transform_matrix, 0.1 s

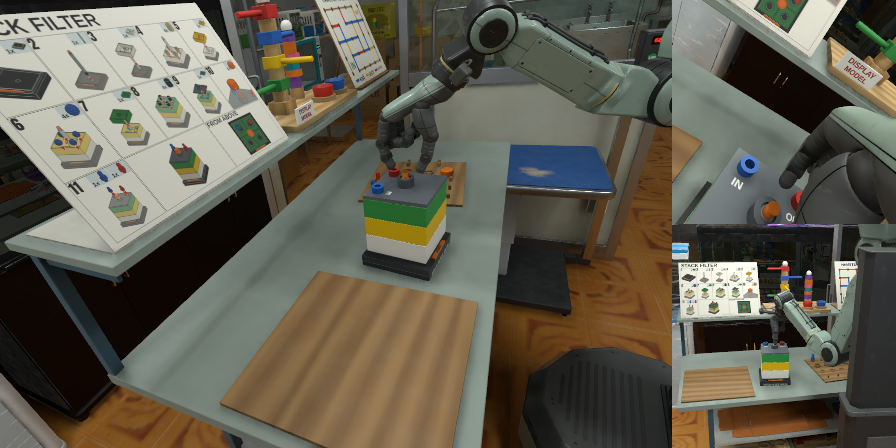R 579 285 221, 2 3 -100, 100 1 2, 25, tips 20 25 148, 20 86 150, 8 52 84, -13 49 75. Base. Camera 316 914 494, 50 -70 -50, -85 -52 -12
matrix: -0.011 1.000 0.023 0.579 0.999 0.011 0.032 0.285 0.032 0.024 -0.999 0.221; gripper: 0.025; thumb: 0.020 0.025 0.148; index: 0.020 0.086 0.150; middle: 0.008 0.052 0.084; ring: -0.013 0.049 0.075
base: 0.000 0.000 0.000

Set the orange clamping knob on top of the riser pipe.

matrix: -0.024 0.999 0.023 0.581 0.999 0.024 0.032 0.272 0.032 0.024 -0.999 0.240; gripper: 0.029; thumb: 0.019 0.023 0.148; index: 0.019 0.089 0.150; middle: 0.008 0.052 0.088; ring: -0.013 0.048 0.078
